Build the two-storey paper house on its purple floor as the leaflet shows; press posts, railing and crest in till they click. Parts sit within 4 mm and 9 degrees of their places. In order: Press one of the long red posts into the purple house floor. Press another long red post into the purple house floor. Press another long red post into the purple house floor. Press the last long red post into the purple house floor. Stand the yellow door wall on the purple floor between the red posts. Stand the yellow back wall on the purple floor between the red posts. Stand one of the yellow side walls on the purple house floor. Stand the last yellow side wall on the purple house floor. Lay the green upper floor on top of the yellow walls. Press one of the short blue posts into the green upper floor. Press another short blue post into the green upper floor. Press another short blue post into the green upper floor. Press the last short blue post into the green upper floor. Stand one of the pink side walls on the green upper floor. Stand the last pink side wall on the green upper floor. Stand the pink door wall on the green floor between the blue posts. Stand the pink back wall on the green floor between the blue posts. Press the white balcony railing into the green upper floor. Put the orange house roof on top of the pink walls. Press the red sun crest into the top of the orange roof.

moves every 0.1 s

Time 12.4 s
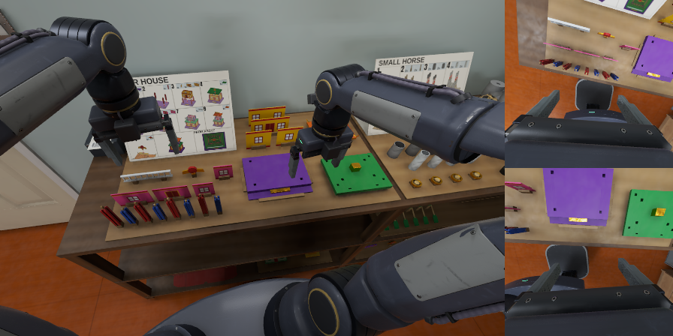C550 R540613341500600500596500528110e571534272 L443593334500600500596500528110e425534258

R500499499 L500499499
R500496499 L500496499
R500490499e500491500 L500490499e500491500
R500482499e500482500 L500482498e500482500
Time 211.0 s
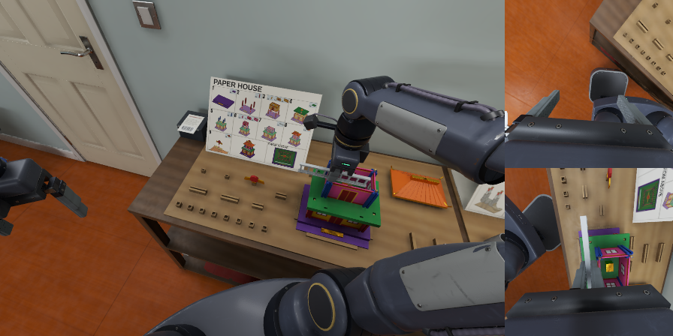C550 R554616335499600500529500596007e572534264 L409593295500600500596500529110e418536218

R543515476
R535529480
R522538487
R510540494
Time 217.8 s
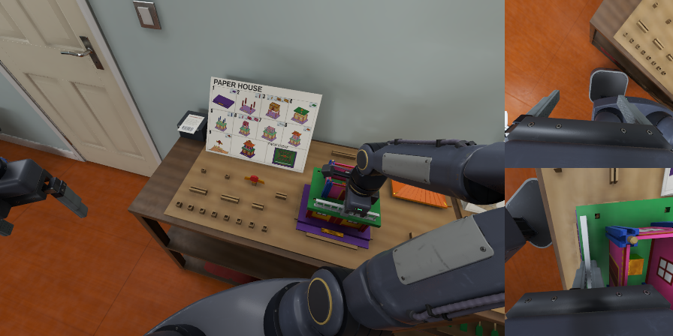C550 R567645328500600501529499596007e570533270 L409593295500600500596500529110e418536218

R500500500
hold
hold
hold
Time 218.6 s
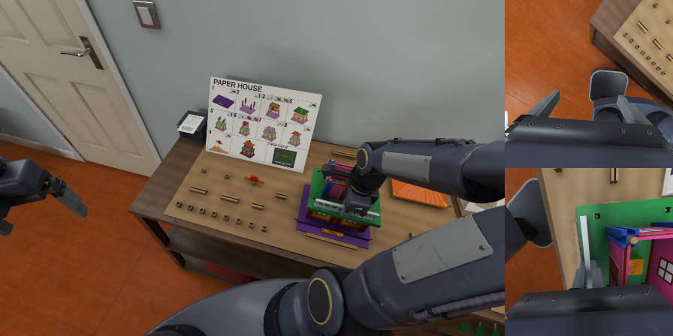C550 R566645327500600500529500596016e570533270 L409593295500600500596500529110e418536218

hold
hold
hold
R500494500
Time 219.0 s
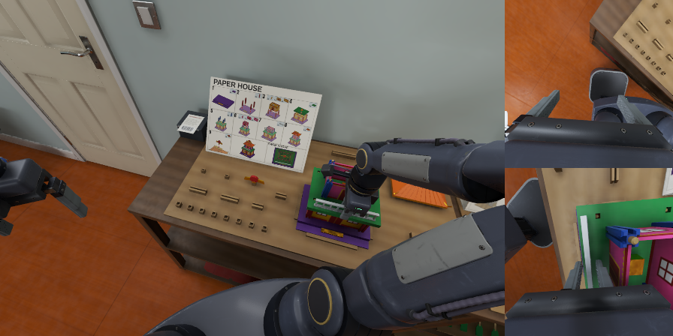C550 R566645327500600500529500596026e570533271 L409593295500600500596500529110e418536218

R500485500
R500472499
R500460499
R500451500
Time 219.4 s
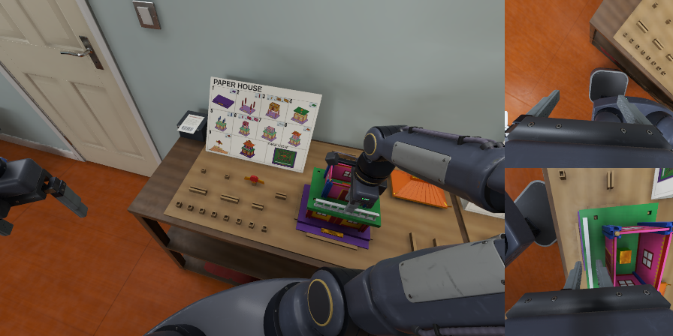C550 R566635327500600500529500596026e570533262 L409593295500600500596500529110e418536218

R501447500
R513454505
R530471514
R544488521
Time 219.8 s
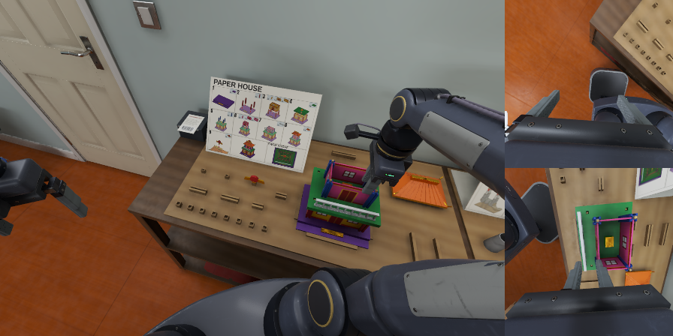C550 R574616332500600500529500596026e571534256 L409593295500600500596500529110e418536218

R549503523
R550511523
R551515523
R549517522
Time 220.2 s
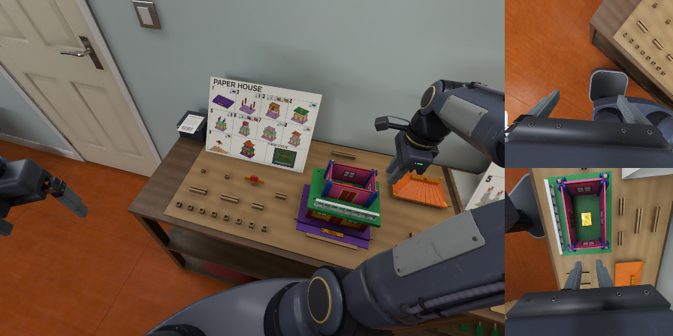C550 R595621341500600499529501596026e570533271 L409593295500600500596500529110e418536218

R550520522
R549521522
R548522522
R548523522
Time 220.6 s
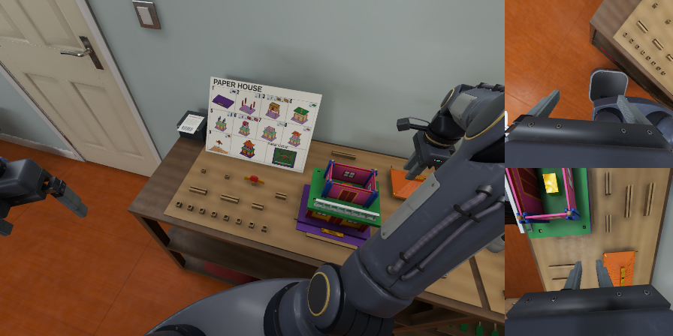C550 R613629349500600499529501596026e572538291 L409593295500600500596500529110e418536218

R547524521501500500500
R546525520
R545526520
R545527521
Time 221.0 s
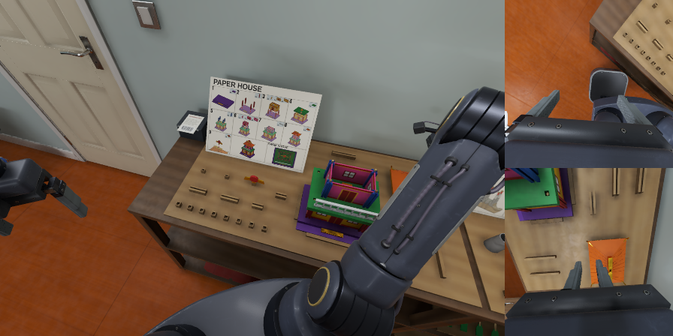C550 R634640359499600499529501596026e580551308 L409593295500600500596500529110e418536218

R544528520
R541529518
R535528515
R525524512
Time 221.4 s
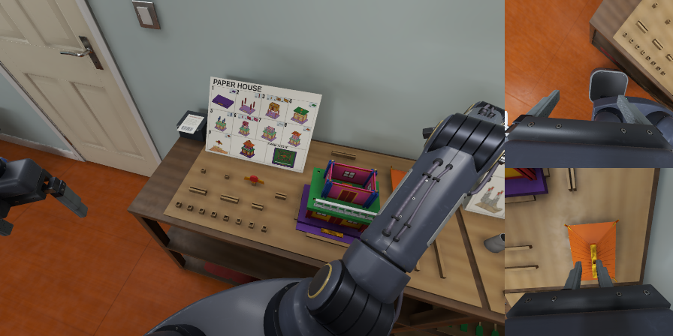C550 R650652366499600499528501596026e591569318 L409593295500600500596500529110e418536217

R515519507
R507511503
hold
R500499500
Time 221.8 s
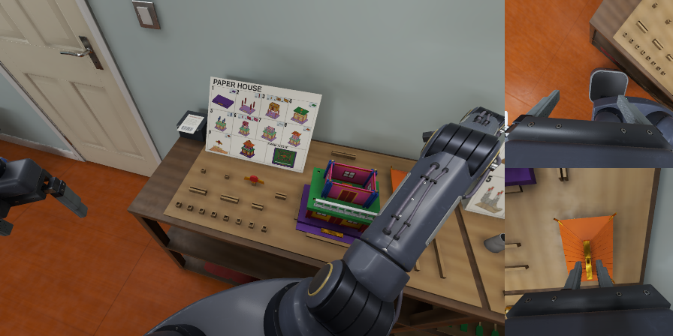C550 R653656368499600500529500596026e595576320 L408593295500600500596500529110e418536217

hold
R500499499500500500509
R499504498
R499512498
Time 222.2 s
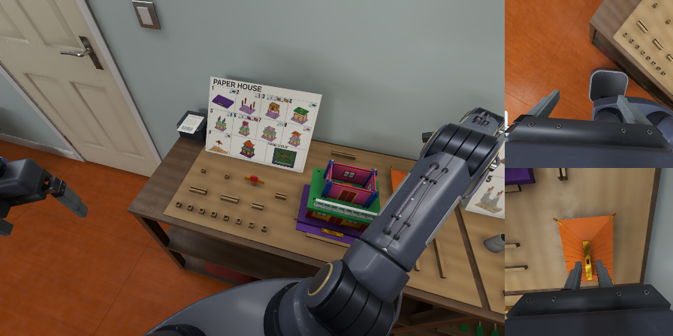C550 R653658368500600500529500596033e595576321 L409593295500600500596500529110e418536218

R499517498
R500516498
R500510498
hold
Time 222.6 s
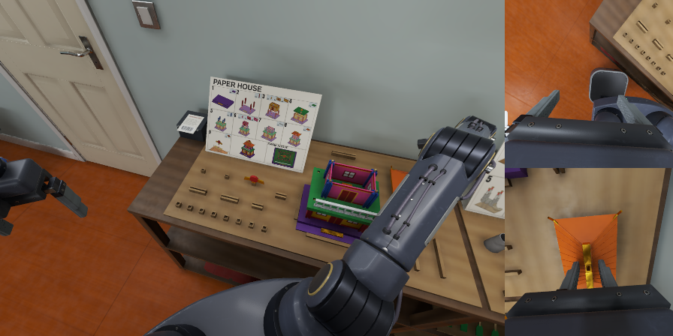C550 R653664367499600500529500596035e596579321 L409593295500600500596500529110e418536218

R499499499
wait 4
R499498499
hold
hold
R500499498500500500465
hold
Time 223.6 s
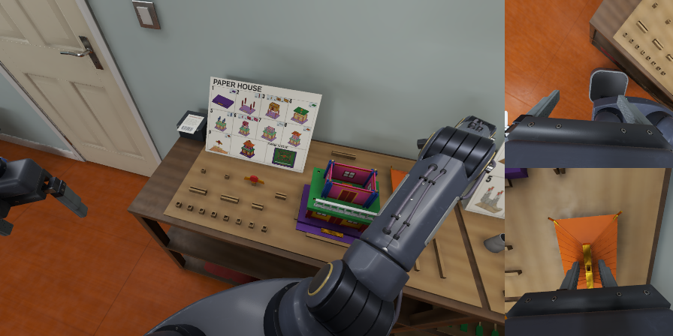C550 R653664367499600500529501596035e596579321 L409593295500600500596500529110e418536218

hold
R499498499
hold
hold
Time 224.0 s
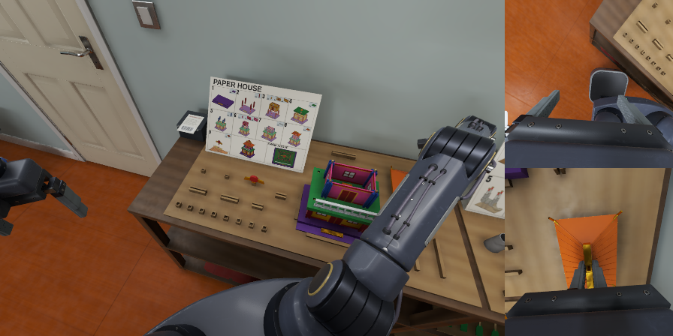C550 R653663367499600500529501596012e596579321 L409593295500600500596500529110e418536218

hold
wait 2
R499494499
R499485499
R498471499
